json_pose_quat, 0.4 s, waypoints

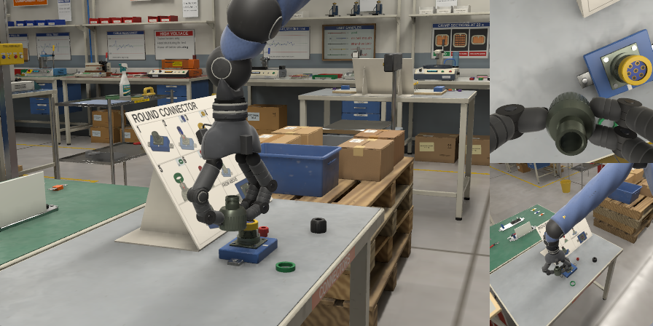R 680 124 941, -1 0 -100, -31 -95 0, 38, tips 0 -33 158, 15 27 160, -15 28 160. Camera 80 1022 1246, 53 -83 -19, -84 -54 -2
{"arm": {"position": [0.680, 0.124, 0.941], "rotation": [0.002, -0.988, 0.156, 0.005], "gripper": 0.038, "thumb": [0.000, -0.033, 0.158], "index": [0.015, 0.027, 0.160], "middle": [-0.015, 0.028, 0.160]}}

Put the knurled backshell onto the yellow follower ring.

{"arm": {"position": [0.672, 0.098, 0.948], "rotation": [0.003, -0.991, -0.133, 0.006], "gripper": 0.023, "thumb": [0.000, -0.024, 0.155], "index": [0.015, 0.019, 0.158], "middle": [-0.015, 0.019, 0.157]}}
